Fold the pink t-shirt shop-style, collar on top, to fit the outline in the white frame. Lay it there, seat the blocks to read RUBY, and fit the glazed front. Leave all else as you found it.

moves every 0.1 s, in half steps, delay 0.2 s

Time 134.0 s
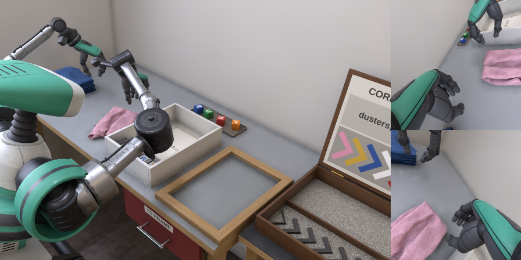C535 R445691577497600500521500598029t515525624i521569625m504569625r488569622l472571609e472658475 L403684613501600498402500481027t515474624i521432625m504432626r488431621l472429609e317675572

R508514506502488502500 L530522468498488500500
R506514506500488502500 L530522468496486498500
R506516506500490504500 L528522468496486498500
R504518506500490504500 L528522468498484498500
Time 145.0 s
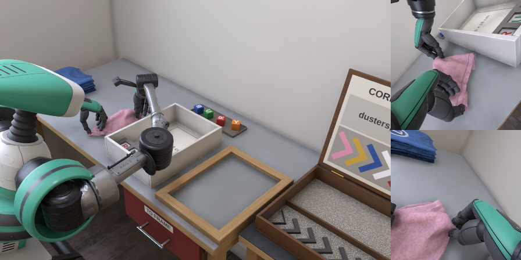C535 R448711584484599499495500600002t516536625i522554627m503553627r488547622l472549609e472674478 L408715564499600500411500454027t515474625i521432625m504432626r488431622l472430609e303675564

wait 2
L500500500
L500502500
L500506500
L500506500
L500506500
L500504500
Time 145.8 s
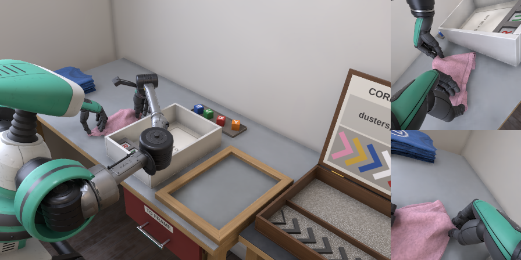C535 R448711584484599499495500600002t516536625i522554627m503553627r488547622l472549609e472674478 L408715564499600501411500454027t515474625i521432625m504432626r488431622l472430609e303675564

L500504500
L500506500
hold
hold
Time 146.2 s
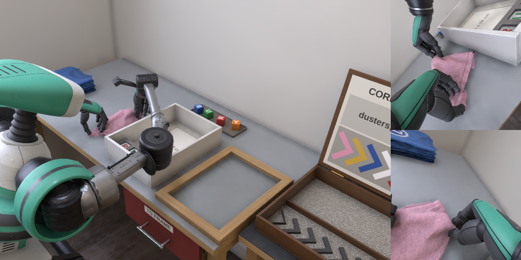C535 R448711584484599499495500600002t516536625i522554627m503553627r488547622l472549609e472674478 L408716564499600501411500454027t515474625i521432625m504432625r488431622l472430609e303675564

L500504500m501499500
hold
Li500499501m500498501
L500504498i500499501m500498501
hold
Lm500498501
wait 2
L500504500t500494500i500505500m500503501r500505500l500505500
Lm500504501
L500506500t500494500i500506500m500504501r500505500l500506500
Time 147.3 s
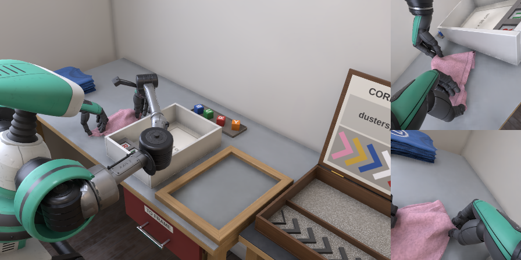C535 R448711584484599499495500600002t516536625i522554627m503553627r488547622l472549609e472674478 L408717564500600501411500453026t515474625i521433626m504433625r488432622l472430609e303675564

L500506500t500494499i500506499m500505500r500505500l500506500
L500504500t500494499i500506499m500505500r500505500l500506500
L500504500i500506500m500504500r500505500l500506500
L502504500t500496500m500504500r500505500l501506500
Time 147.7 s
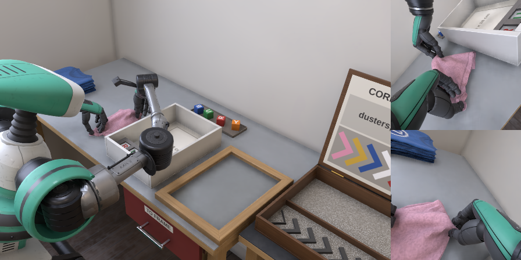C535 R448711584484599499495500600002t516536625i522554627m503553627r488547622l472549609e472674478 L409717564500600501411500454012t515466624i521440625m504439625r488439622l472438610e303676564

L502506500i500505500m500504500r500505500l501506500
Lt500496500i500506499m500504500r500506500l500506500
L500504500t500495500i500506500m500504501r500506500l500506500
Lt500495500i500506500m500504501r500506500
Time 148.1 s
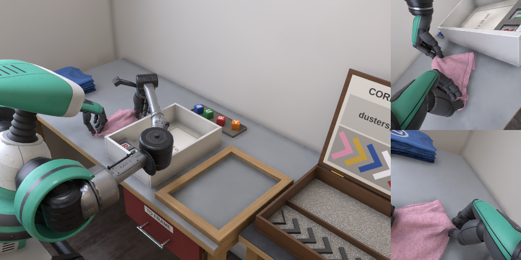C535 R448711584484599499495500600002t516536625i522554627m503553627r488547622l472549609e472674478 L409717565500600501411500454003t515462625i521446626m504444625r488445622l473446610e304676565

L500506500t500493499i500506498m500504500r500505500
Lt500496499i500504499m500501500
Lt501480493i499510496m500504498
Lt503466484i497517492m500508496
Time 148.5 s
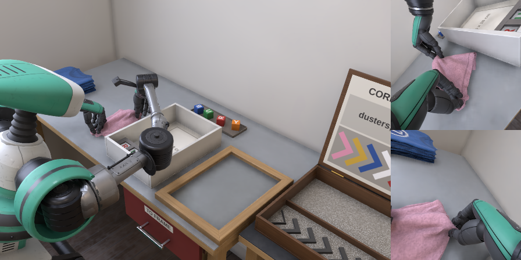C535 R448711584484599499495500600002t516536625i522554627m503553627r488547622l472549609e472674478 L410717565500600501411500454000t515463626i522449626m504448625r487452622l472451610e304676565

L498504498t505457476i496524488m501510495
Lt505459477
Li495523489
Li496524488
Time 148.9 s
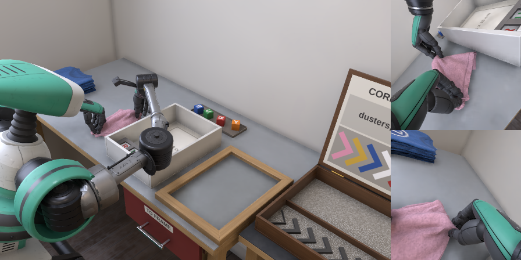C535 R448711584484599499495500600002t516536625i522554627m503553627r488547622l472549609e472674478 L409717565500600501411500454000t515459625i523449626m505450624r488453622l473451610e304676565

hold
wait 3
R498500502500502498500 L498498504
R494500504500504498500 L494494506500502500500
R490502507500506498500 L491490511500504498500
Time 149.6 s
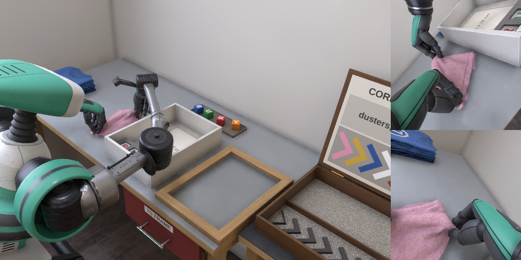C535 R448711584484599499495500600002t516536625i522554627m503553627r488547622l472549609e472674478 L409717565499600501411500454000t514458624i522448626m505449624r488453622l473451610e304676565

R488502509500506496500 L487488513500506498500
R488500509500506496500 L485488515
R488500509500506498500 L485492517498506500500
R488502509500508498500 L485494519498508500500
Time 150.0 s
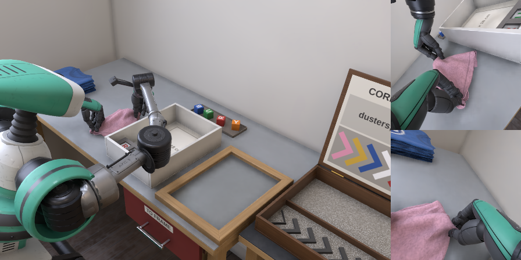C535 R446712586486599500499500600002t515536625i522554627m503553627r488547622l472549609e470673480 L407715567500600501410500456000t514458624i522448626m505449624r488453622l473451610e300674562

R487502511500508498500e488486509 L485496521500508500500
R487502511500508498500e488482509 L483498521500508500500
R487500511500508498500e486482509 L481498521500508500500
R486502509500508498500 L483498521500508500500
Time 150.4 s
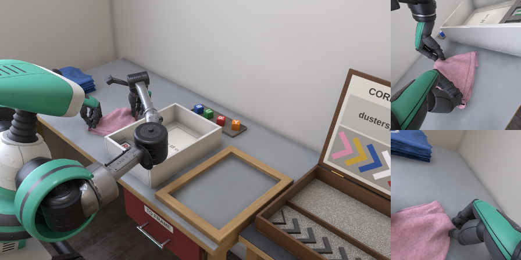C535 R444712588488599500504500600002t515536625i522554627m503553627r488547622l472549609e468671482 L404714571500600500408500461000t514458624i522448626m505449624r488453622l473451610e297672559

R486500509500508498500 L483498521502508500500
R488502509500506498500 L483500519500506500500
R488500509500506498500 L485500519500506500500
R492500506500506498500 L487500517500506500500
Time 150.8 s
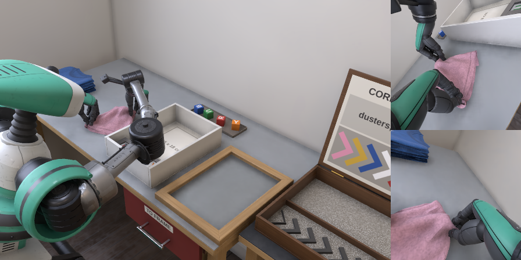C535 R441712590489599501509500600002t515536625i522554627m503553627r488547622l472549609e465669484 L400714575500600500406500466000t514458624i522448626m505449624r488453622l473451610e294670556

R492500504 L489500515500504500500
hold
R498500500
hold
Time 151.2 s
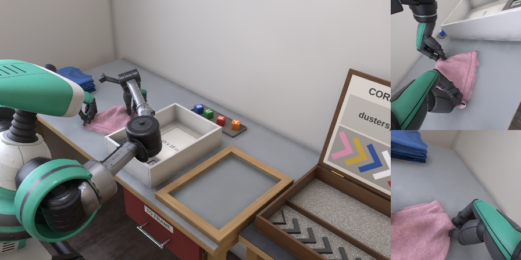C535 R440712591490599501512500599002t515536625i522554627m503553627r488547622l472549609e464669485 L398714578500600500405500469000t514458624i521448626m505449624r488453622l473451610e292669555

hold
Rt505540480i497477489m502487493r500502500l500501500
Rt502521491i498494497m501498496r500508500l498508501
Rt500498498i499508499m500512500r500518500l499517501
Rt500489499i500513499m499512499r500519500l500516500
Rt500486500i500512498m500512499r500512500
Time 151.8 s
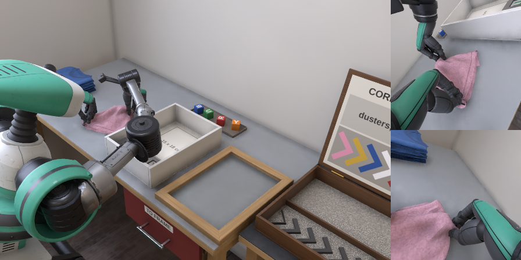C535 R440712591490599501512500599004t515538625i521557627m504556627r488552622l471554610e464669485 L398714578500600500405500469000t514458624i521448626m505449624r488453622l473451610e293670555

Rm500506498r500505500l501506499
Rt500497500i500502500m500502499l501504500
hold
hold
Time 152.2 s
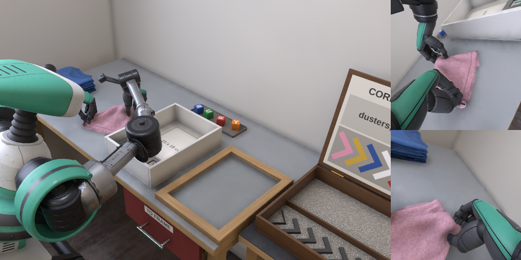C535 R440712591490599501512500599029t515525624i521569625m504569625r488568622l472569609e464669485 L398714578500600500405500469000t514458624i521448626m505449624r488453622l473451610e293670555

Ri500499500
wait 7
R500486500
R500472500500502498500
R500462500
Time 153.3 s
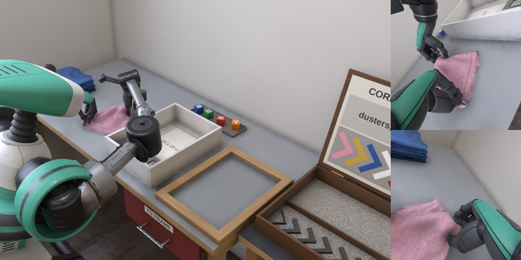C535 R440712591490599501512500599028t515525624i521568625m504568625r488568622l472571609e464668485 L398714578500600500405500469000t514458624i521448626m505449624r488453622l473451610e293670555

R500462498
R500466496500500498500
R500472492500500496500
R497478480500500496500
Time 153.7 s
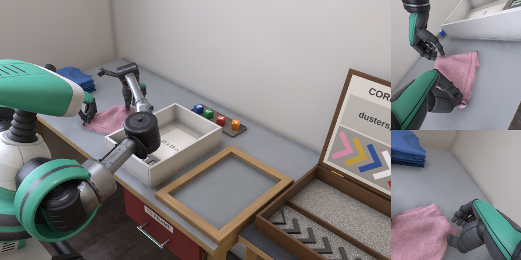C535 R440704591491600501513500599028t515525624i521568625m504568625r488568622l472571609e463665485 L398714578500600500405500469000t514458624i521448626m505449624r488453622l473451610e293669555

R496480466500500496500
R492482452500500496500
R489484442500500496500
R487488441500500496500
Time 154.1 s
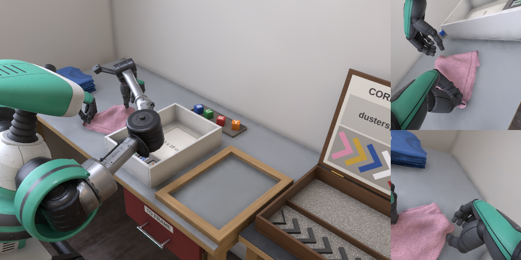C535 R439701585494600501513500599028t515525624i521568625m504568625r488568622l472571609e467661481 L398714578500600500405500469000t514458624i521448626m505449624r488453622l473451610e293670555

R487494441498500496500
R487500447498500496500
R487502451498500496500
R486508457
